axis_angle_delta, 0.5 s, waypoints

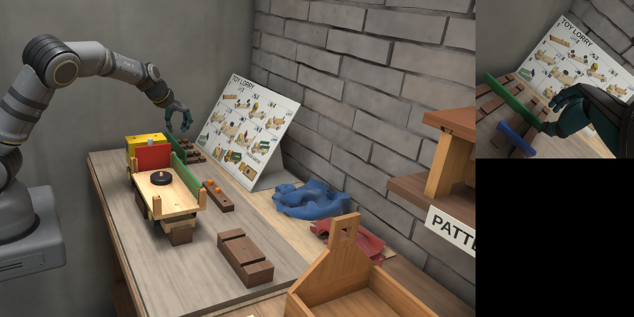R 558 206 141, 1 16 -99, 100 3 2, 28, tips 12 19 105, 20 60 105, 6 59 105. Camera 147 -914 576, 45 79 -41, 88 -47 6

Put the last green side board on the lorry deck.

position: 2.2 7.5 -5.0; rotation: 0.77 0.00 0.64 3.3; gripper: 2.8; thumb: 0.0 -0.1 0.0; index: 0.0 0.0 0.0; middle: 0.0 0.0 0.0
